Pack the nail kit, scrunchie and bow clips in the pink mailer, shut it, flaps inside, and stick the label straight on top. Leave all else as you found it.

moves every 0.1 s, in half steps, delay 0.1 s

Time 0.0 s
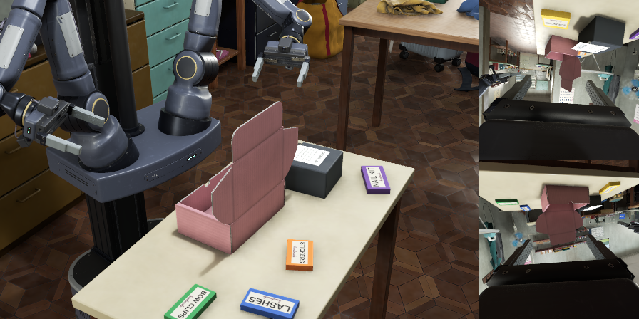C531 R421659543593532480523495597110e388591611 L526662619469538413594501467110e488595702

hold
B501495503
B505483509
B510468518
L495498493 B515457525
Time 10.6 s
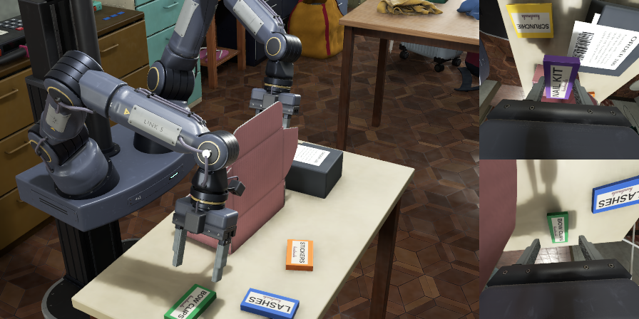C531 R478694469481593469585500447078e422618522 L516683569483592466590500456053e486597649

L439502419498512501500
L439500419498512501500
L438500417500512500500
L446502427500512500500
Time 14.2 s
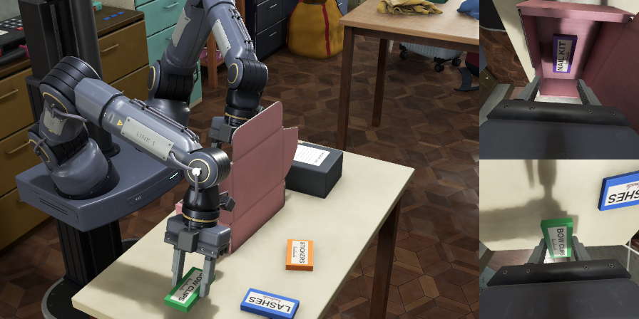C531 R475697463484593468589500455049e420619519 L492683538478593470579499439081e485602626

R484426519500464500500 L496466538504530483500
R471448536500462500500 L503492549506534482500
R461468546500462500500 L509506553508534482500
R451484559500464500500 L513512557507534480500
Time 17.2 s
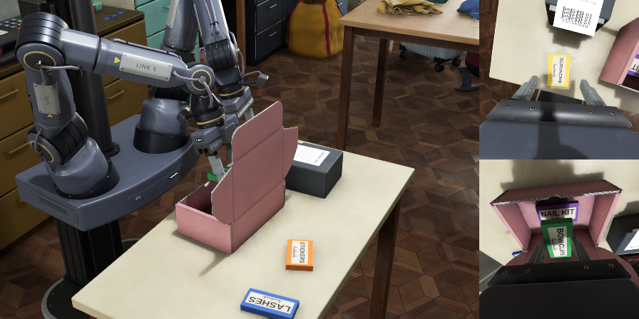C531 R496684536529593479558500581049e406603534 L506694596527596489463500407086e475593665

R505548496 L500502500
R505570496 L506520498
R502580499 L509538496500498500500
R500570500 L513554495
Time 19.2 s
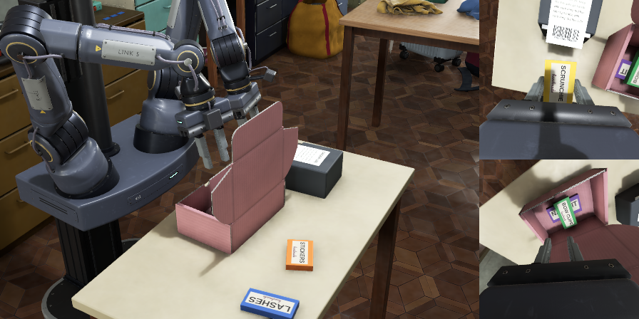C531 R487670530521597485583491555032e398600537 L510687590526596488459500409056e476594664

R477468477514534503500 L475480407500512500500
R481472475514534503500 L471496397500512500500
R485476474514534503500 L470502400500510500500
R489478472514534503500 L472504399498508501500
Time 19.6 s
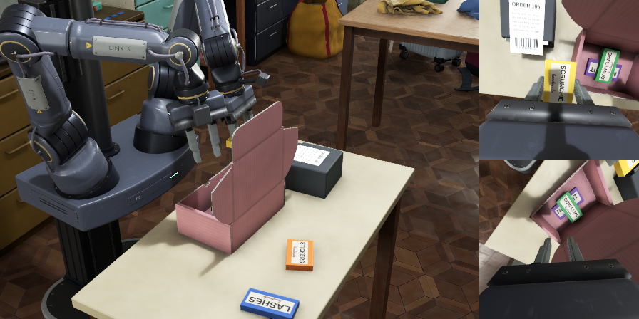C531 R483664524516598491594488531032e396599537 L504683569525596486450500413056e478594651

R492480471512534504500 L472504399497510499500
R495484467512532504500 L472504401499510498500
R497486467514534503500 L472502401500510500500
R500488463513534501500 L477502419498508501500
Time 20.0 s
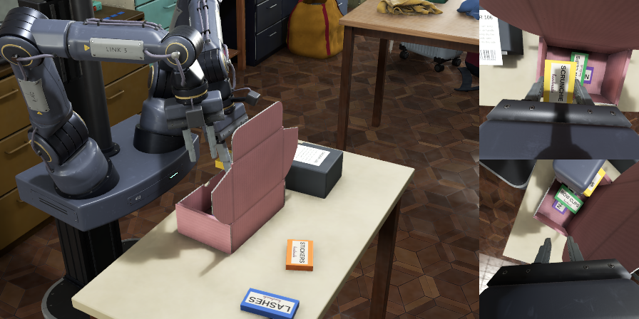C531 R482660517512599497599488505032e398600536 L498684547524596485445500417056e479598631

R504492464513534501500 L483502442497506499500
R508494462514534503500 L490500470
R512496461514534503500
R512496461514534503500
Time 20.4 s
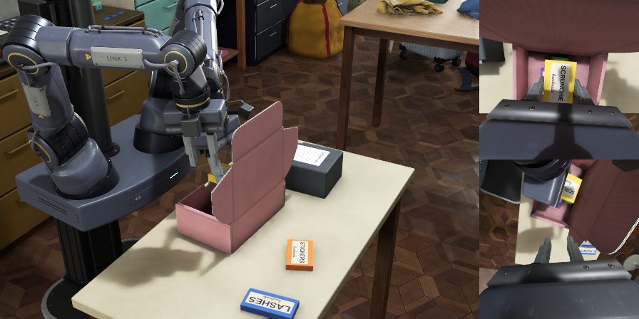C531 R483659509511599505598490481032e402603532 L495684536524596483442500419056e478603620

R513498458514534503500
R513500458513532501500
R513500458512532502500
R510498466510528503500
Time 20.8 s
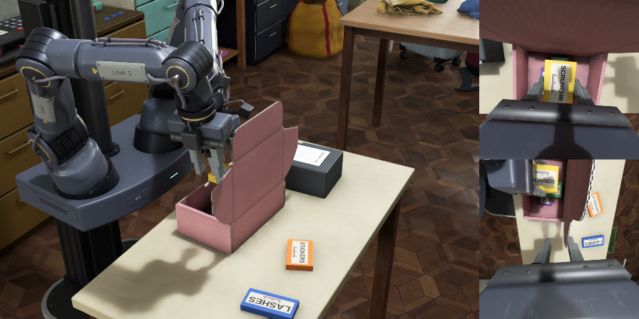C531 R486659499511598514588496453032e409608527 L495684536524596483442500419056e478602620

R507498475509522501500
R504498488
hold
R500498504500500500500
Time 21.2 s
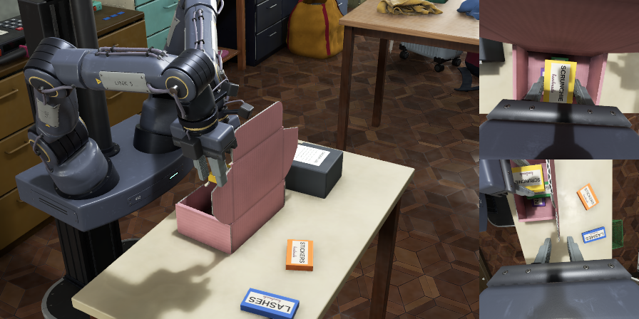C531 R487659494513598517581500442032e413611524 L495684536524596483442500419056e478602620

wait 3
R502498504
hold
R500496504
hold
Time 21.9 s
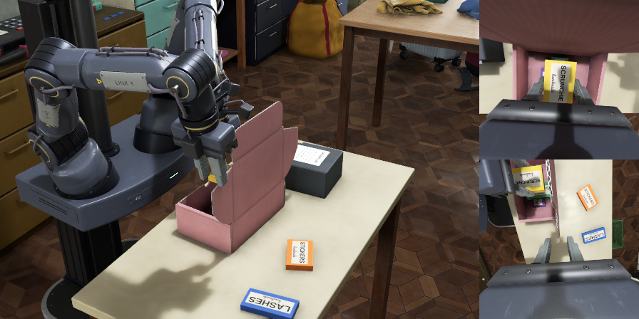C531 R488659494513598517581500442032e413612524 L495684536524596483442500419056e478602620

hold
hold
L504518500
L508538499
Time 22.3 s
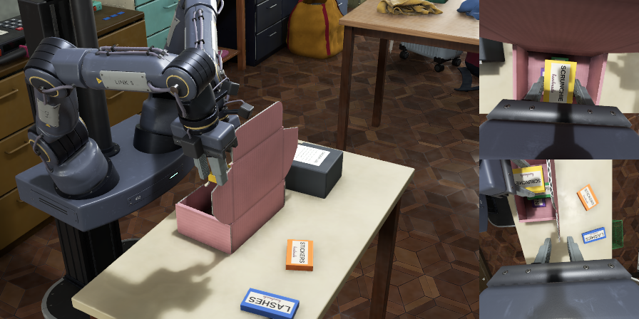C531 R488658494513598517581500442032e413611524 L495684536524596483442500419056e478602620

R501500502 L506558500
L504566500
L503558501
L499540503500500500515
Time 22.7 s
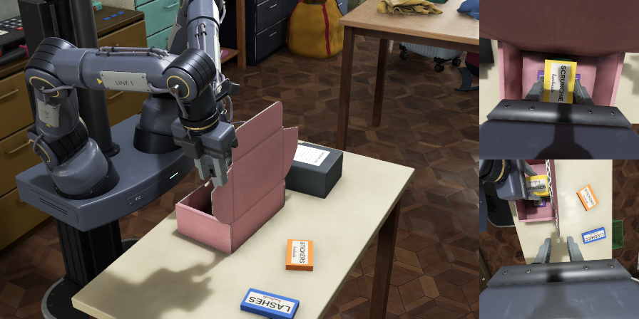C531 R488659494513598517581500442032e413611524 L497698535524596483442500419056e479605615

L499520503
hold
hold
L499498503
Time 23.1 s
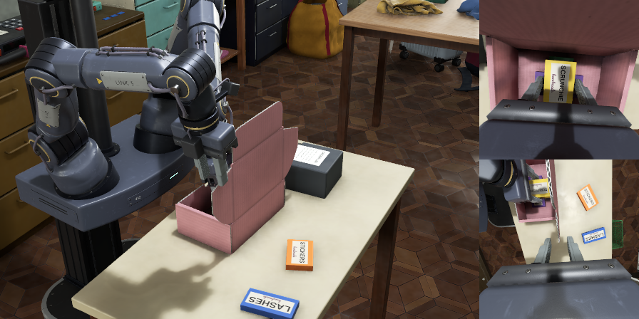C531 R488659494513598517581500442032e413611524 L497702535524596483442500419071e480607613

hold
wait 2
L499494503
L497470503
L496442506498502501500
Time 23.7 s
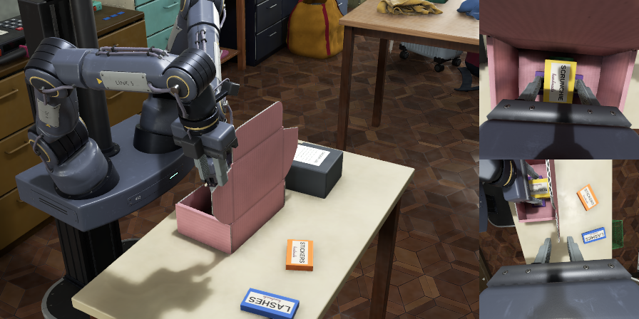C531 R488659494513598517581500442032e413611524 L497701535524596483442500419071e480607613

L496416512500506500500
L497404519500514500461
L502412525501524502500e516482554
L508428531503532501500
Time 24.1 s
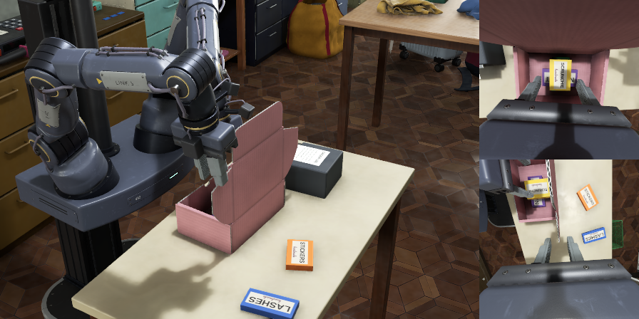C531 R488659494513598517581500442032e413611524 L496682538522596481435500424071e479602622

L510444535504536498500
L510454535502538499500
L511460532503538501500
L513462531503536501500
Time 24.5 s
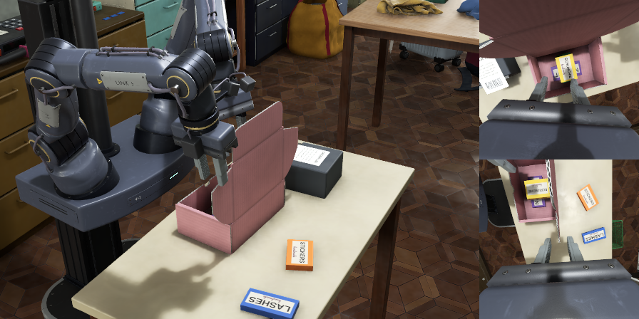C531 R488659494513598517581500442032e413612524 L498671545516596477417501444038e483599634

L517464530503538501500
L520470528503538501500
R499498503 L523474523502536499500
L525478520502536499500
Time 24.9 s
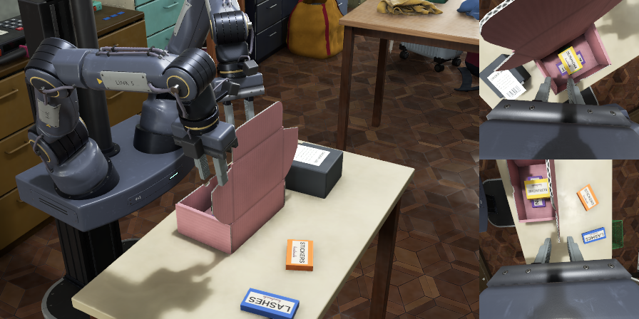C531 R488659494513598517581500442032e413612524 L502664551509597476405501470032e486598642

L529480518502538499500
L533484517503538501500
L537486515503538501500
L539490512502538499500
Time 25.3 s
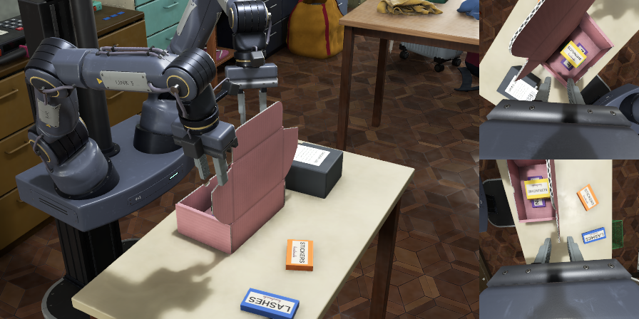C531 R488659494513598517581500442032e413612524 L509660554502597476400501498032e490600645

L543492510502538499500
L547496509503538501500
L548498506503538501500
L547500504502536499500
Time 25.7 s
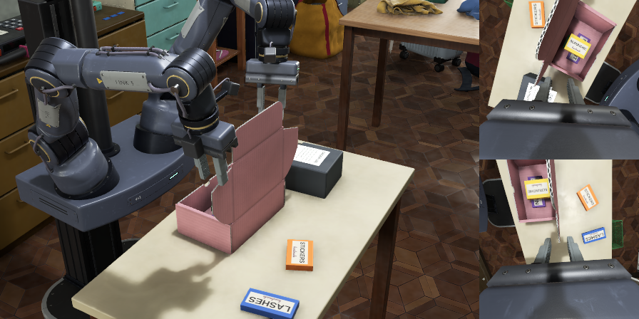C531 R488659494513598517581500442032e413612524 L519658556494597478404500527032e496603643

L550500505502538499500
L548500506502536499500
L539500506502530499500
L528498504502522499500
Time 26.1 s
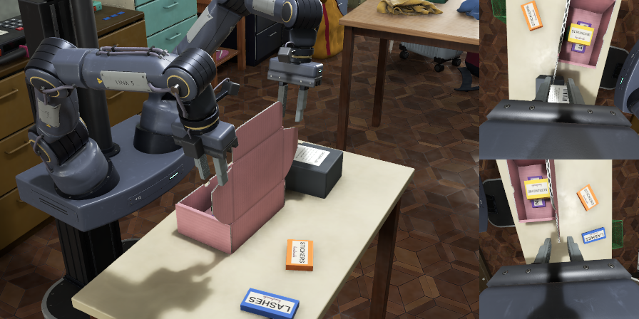C531 R488659494513598517581500442032e413612524 L530659557489598482414500552032e502609639

L516498502500512500500
hold
hold
hold
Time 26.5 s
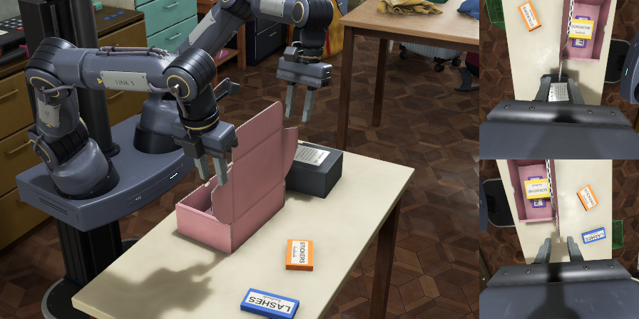C531 R488659494513598517581500442032e413612524 L533659557487598483419499559032e505611636

hold
hold
L496498502
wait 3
R500514504495500504500 L496514502505500496497
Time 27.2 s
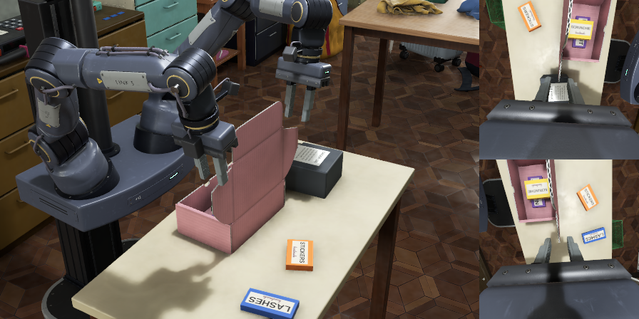C531 R488659494513598517581500442032e413612524 L533658557487598483419500558032e504611636

R501528508490500508500 L495528498510500492500
R503538507488500507500 L495538498511500491500
R500542506488500507468 L495542498511500491471
R500538506490500506500 L496540500510500492500
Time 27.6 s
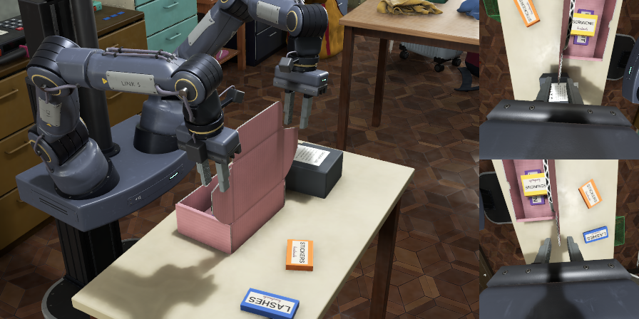C531 R488664495508599512581500442032e414611525 L532664556492599489419500558029e504611634

R502532504492500506500 L498532501508500492500
R499518503495500504500 L498518501
hold
hold
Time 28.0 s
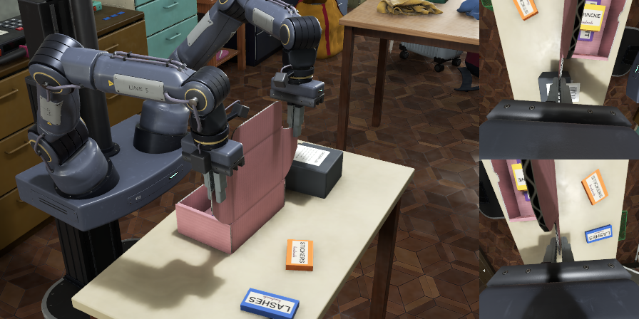C531 R488671496504600506581500442003e415611526 L532668556496600493419501558002e503611632

hold
hold
R498500501500502500500
R497500503500510500500 L494518502504490498500
R492500508500520500500 L490518506503480501500
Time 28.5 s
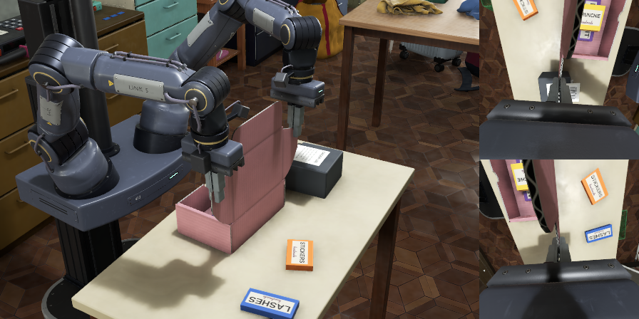C531 R488671496504600505580500441002e415611526 L532668556496600493418501558002e503612632

R489500511500530500500 L486518508502470499500
R487498512500536500500 L483518507502464499500
R488498513501538502500 L483518507503462501500
R491498515501538502500 L483518505503462501500
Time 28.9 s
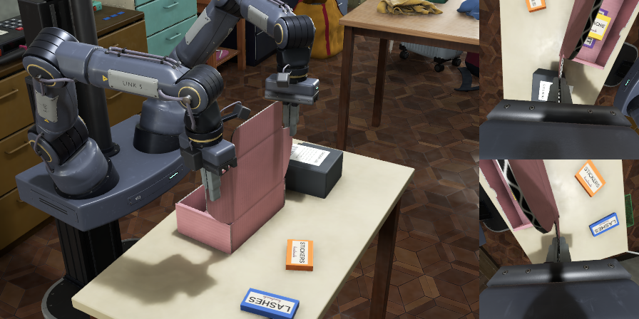C531 R486671498506600504567499426002e412608528 L529668557498600492409501541002e501609634

R489498515501538502500 L483518505503460501500
R490498517501536502500 L480518504503460501500
R492498516501538502500 L479518502503460501500
R494498518501538502500 L481518501503462501500
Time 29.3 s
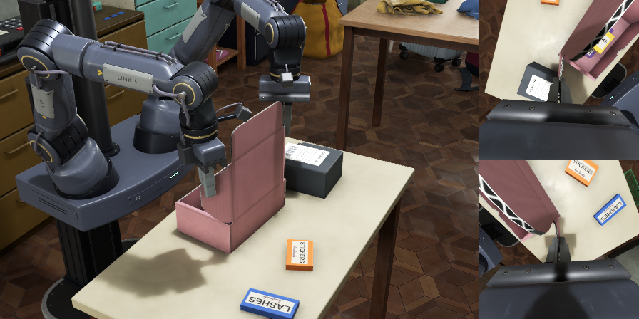C531 R484671501507600503543499410002e409605531 L526669558500600491401501512002e498606636

R494498518501538502500 L481518501504462500500
R495498519501538502500 L480518499503460503500
R497498519501538502500 L480518499503462503500
R499500518501538502500 L481518497505462502500
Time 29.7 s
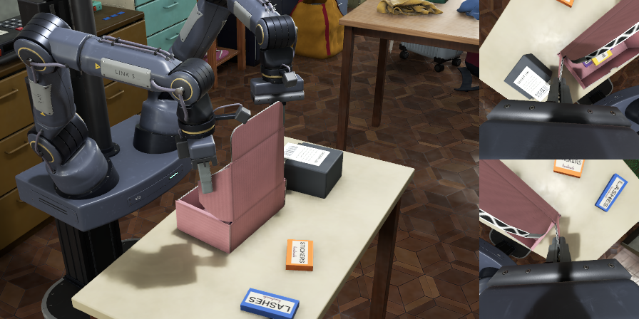C531 R483671504508600500512499401002e407603534 L522669558502600491402501480002e495604636

R499500520501538502500 L481518497505462502500
R499500520500538500500 L481518497503462501500
R500500522500536500500 L480518498503462501500
R500500522500536500500 L480518498503462501500
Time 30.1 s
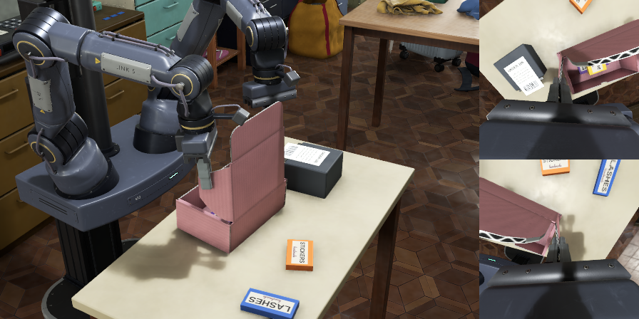C531 R483671508508600497483499402002e406601537 L518669556506599491412501453002e491602635

R500502522498536496500 L481520497499462498500
R500504522497536493500 L480522498497462497500
R498506522495534489500 L478524498493464494500e489494505
R497508523494532485500 L478526500490466491500
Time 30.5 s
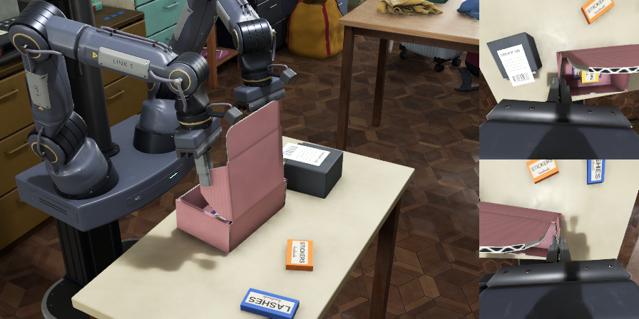C531 R483672512512599492456498410002e404599540 L514670555512599489428501430002e487600636

R493512525492526482500 L478530505487472488500
R490514523490520476500 L477532507484478483500
R487520521487514473500 L479536511483484479500
R485522517485508474500 L482538514482490477500
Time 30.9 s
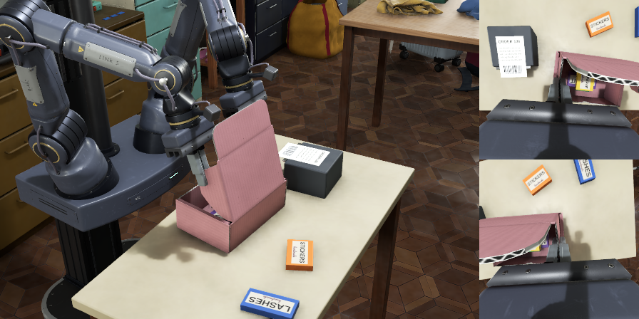C531 R482675516527594480439500420002e395596545 L509673555528594480443499418002e482597641

R485524515482502473500 L485540515482496473500
R484524513480498473520 L486540514483498475500
R485520511485498478500 L490534513486500477500
R489516511491498484500 L492528512493500483500
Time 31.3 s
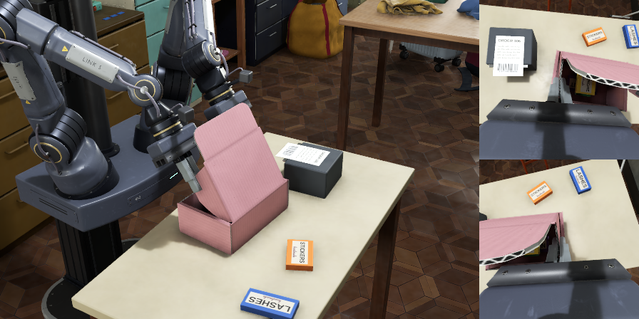C531 R479680518544583466438501421002e385595550 L506678557545583467444497417002e474594646

R495508509497498493500 L497518508499498492500
L498512505502498499500
hold
hold
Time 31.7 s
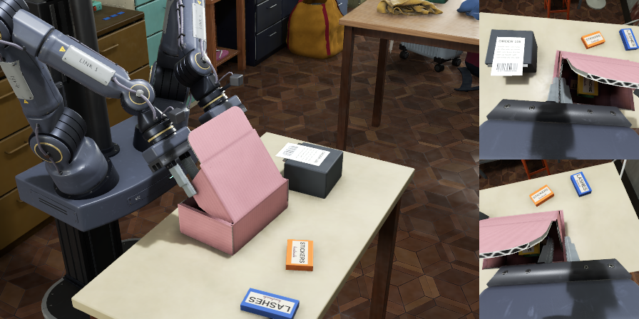C531 R478682520551577462439501421022e382594551 L505681558552576462443498418002e472593646

hold
hold
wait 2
R499500498
hold
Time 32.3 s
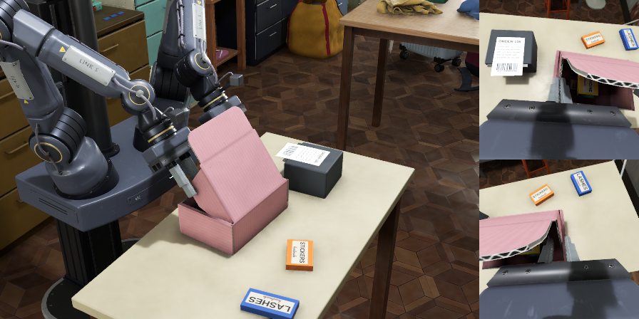C531 R478682520551578463439502421022e382594551 L505681558552576462443498418002e472593646

hold
hold
R486480512
R472458520500498500540
R466442523498490505540
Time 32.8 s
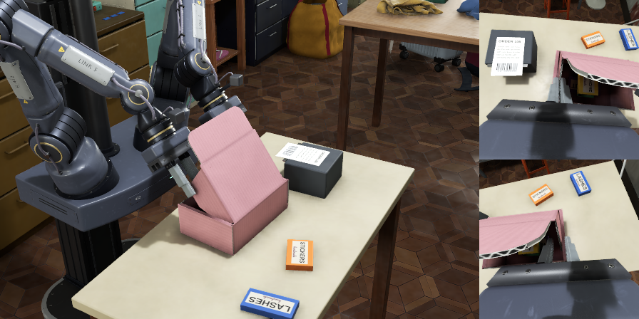C531 R477682520550578463439502421022e380594551 L505681558552576462443498418002e472593646

R463434522496480512540
R465432519494472518540
R468436517495468519540
R470436517495466519535
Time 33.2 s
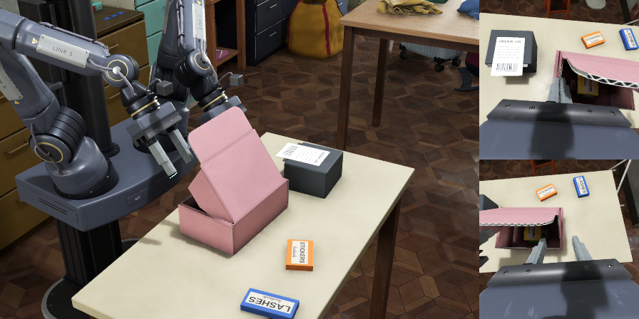C531 R470669524550580466448497415052e366597555 L505681558553576462443498418002e472593645

R471438514493466520500
R481444512493468520500
R496452512495468519500
R511460511495468519500
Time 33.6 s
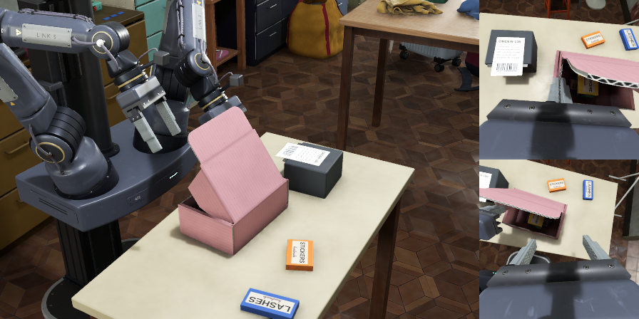C531 R463655527545586475472487405094e360598556 L505681558553576462443498418002e472593645

R523466510493468520500
R538476508493468520500
R552482507493470520500
R561486507495470519500
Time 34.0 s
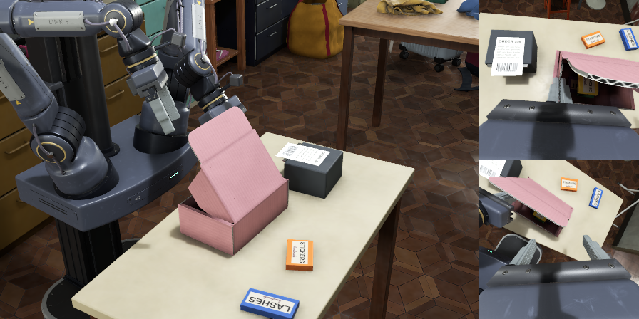C531 R466647529537591481498480402094e370596554 L505681558553576462443498418002e472593645

R568490507494468518500
R570492506494468518500
R567490505494468518500
R554492504493474516500
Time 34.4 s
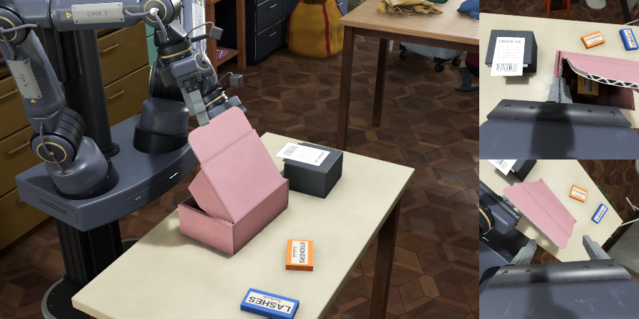C531 R480644530527595485525478406094e390594551 L505681558553576462443498418002e472593645

R541494505496480510500
R521496504498490505500
hold
hold
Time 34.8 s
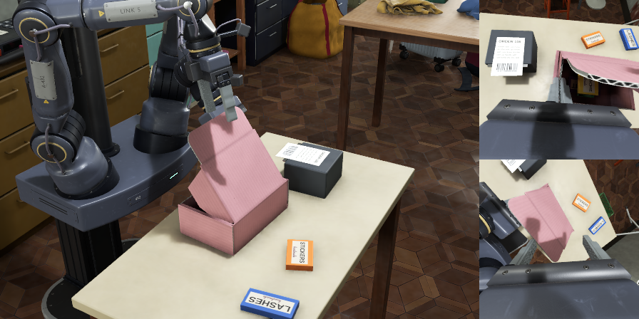C531 R491643531519597486544479413094e403595550 L505681558553576462443498418002e471593646

hold
R499508498
R502516495
R502518495500502500500
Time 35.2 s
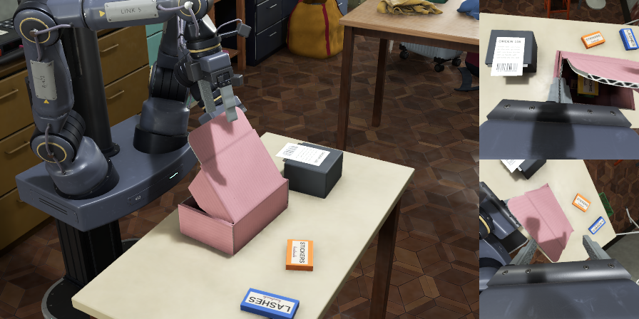C531 R491644531519597486544478413094e403595550 L505681558553576462443498418002e472593645

R501518497 L502506504504498505520
R501514497
R501508497
hold
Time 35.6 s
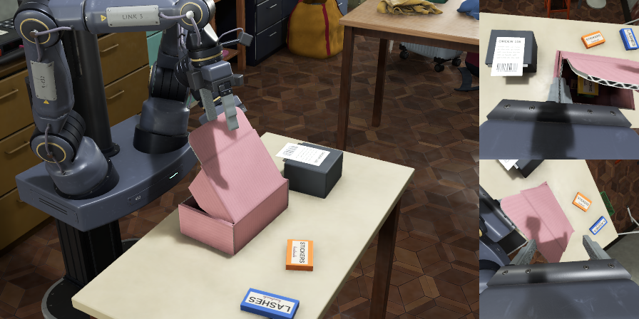C531 R492647530519597486543479412094e403595550 L505681558552576462443498418002e472593645

R501504502499502498500
hold
hold
hold
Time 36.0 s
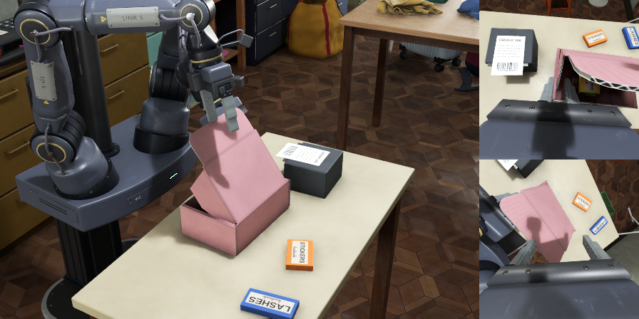C531 R492648530519597486543479412094e403595550 L506682558552577463443499418020e472593645

L494494502
L486476508
L481454517500504500478
L500442522502510506500
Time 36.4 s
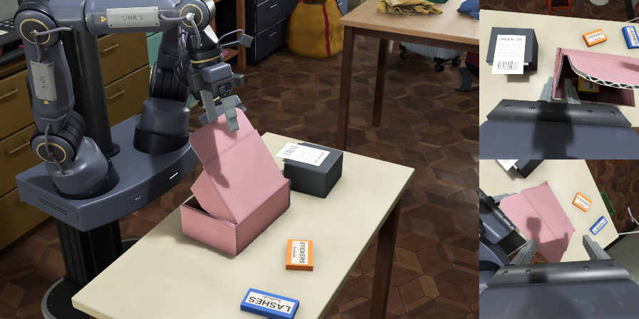C531 R492648530519597486542479412094e403595550 L504680559551578464444498417022e472593647

L528438525505518511500
R500500500 L559446528509524516500
R500500500500500500500 L577454525510528520500
L580464517510530520500
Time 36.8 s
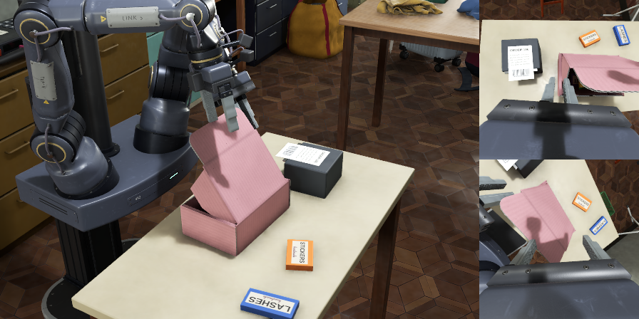C531 R492648530519597486542479412094e403595550 L510668564541583461434497425009e474593660

L572470507512530519500
L550488486512530519500
L529506460510530520500
L508526436510530520500
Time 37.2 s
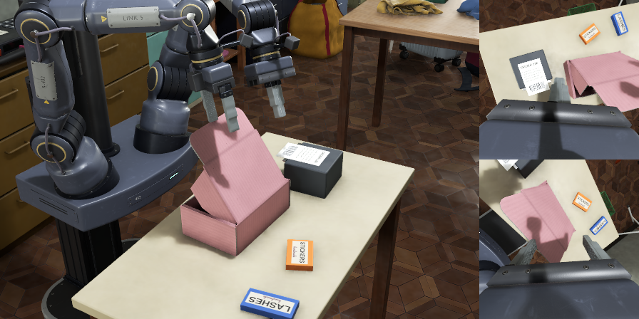C531 R492648530519597486542479412094e403595550 L525662565518591462420491440000e482595657

L491540419509530518500
L483546412509530518500
L480546409510530520500
L479550407510530520500
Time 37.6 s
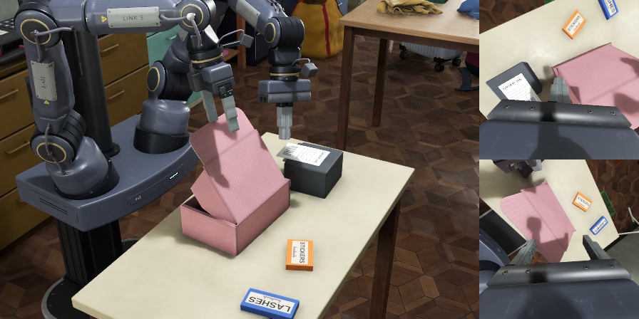C531 R492648530519597486542479412094e403595550 L525669549496594467411482459000e493603638

L481546413509528518500
L483540421509524516500
L486534430508520514500
L485534441505518513500
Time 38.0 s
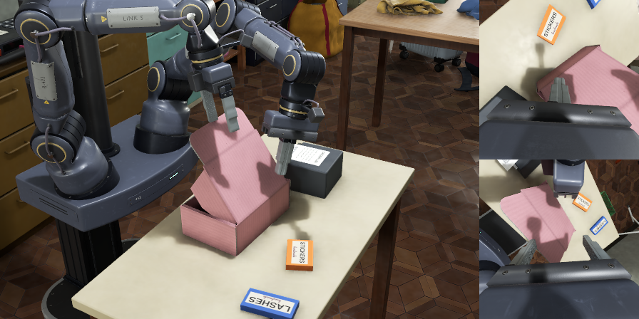C531 R492648530519597486542479412094e403595550 L521680529477595478407472476000e501621613

L480548461504516509500
L475556482502510506500
L475548502502504504500
L479538513
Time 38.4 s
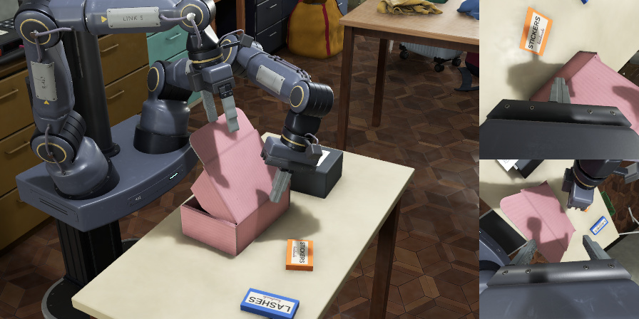C531 R492648529519597486542479412094e403595550 L518689520468593485407466486000e501636599

L489518511
L494506507
hold
hold
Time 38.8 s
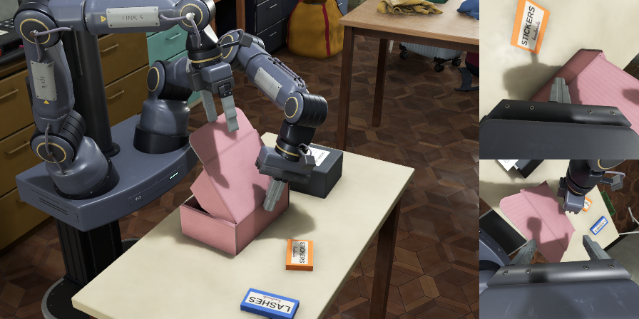C531 R492648530519597486543479412094e403595550 L514695521466593486407465486000e502634601

R489508509492500492500
R479518517487500484500
R475526519482500477500
R479534517481500475500
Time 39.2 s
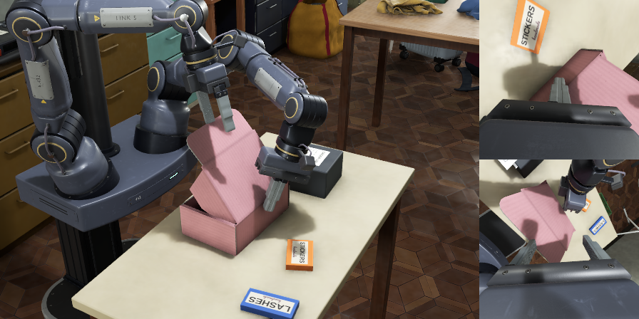C531 R489649531524595482541474413094e397594551 L514695521466593486407465486000e502634601

R486546512485500480500
R492556508490500487500
R497560503
R499558503501502502500
